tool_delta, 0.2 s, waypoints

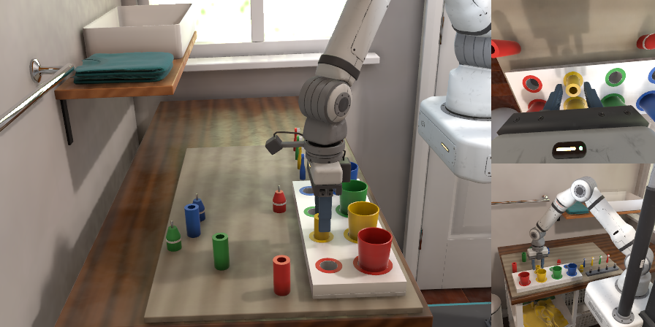R 120 491 874, 0 100 0, -1 0 100, 42. Base. Camera 570, -2 40 92, 100 4 0

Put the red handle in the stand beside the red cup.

R503496456500500500500 B500500500
